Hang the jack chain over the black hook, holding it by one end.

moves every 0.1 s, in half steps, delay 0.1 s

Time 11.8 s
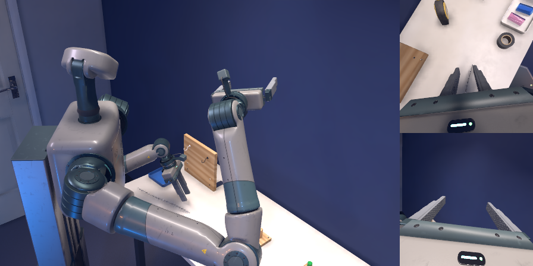C529 R540612531533507594593479469128e525680426 L486790617539592491476501403041e381758615

hold
hold
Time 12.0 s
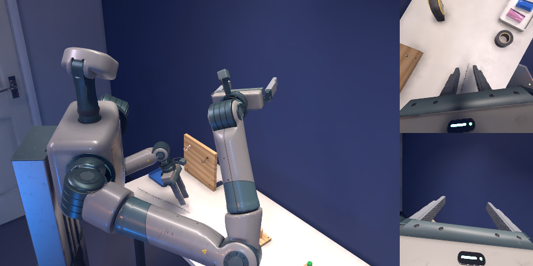C529 R540612531533507594593479469128e525680426 L485792614537592492477500403041e381758612

hold
hold
hold
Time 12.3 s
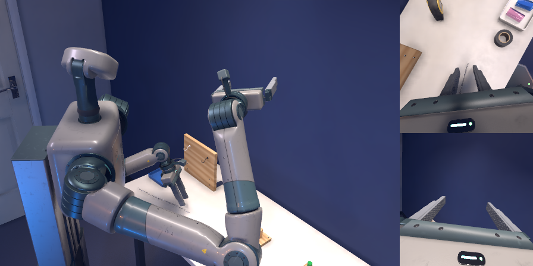C529 R540612531533507594593479469128e525680426 L485792614537593491477500403041e381759611

hold
hold
L497496499
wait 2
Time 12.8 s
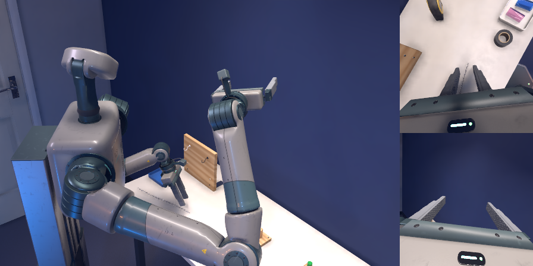C529 R540612531533507594593479469128e525680426 L485792614537593491477500403041e381759611

hold
L503508497500500500495
L511518494500500500487
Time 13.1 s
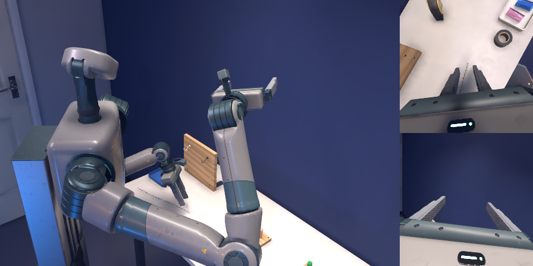C529 R540612531533507594593479469128e525680426 L485792614537593491477500403041e381759611

L521534489
L529544486
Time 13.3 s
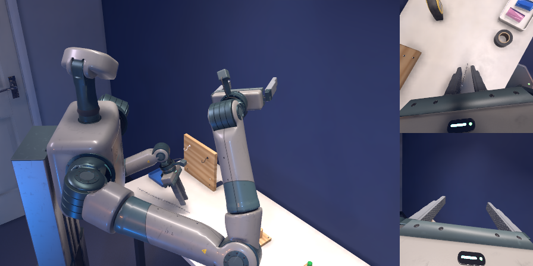C529 R540612531533507594593479469128e525680426 L485793614536593491477500403028e381759611

L528548484
L521546489
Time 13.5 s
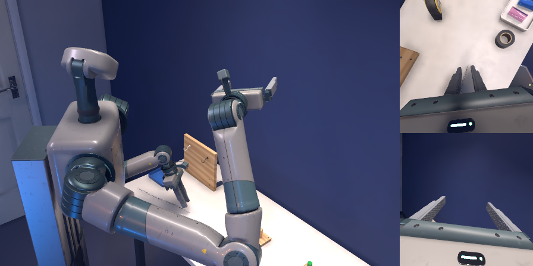C529 R540612531533507594593479469128e525680426 L488796613536593491477500403028e382760610

L512540492
L507532496e503506484
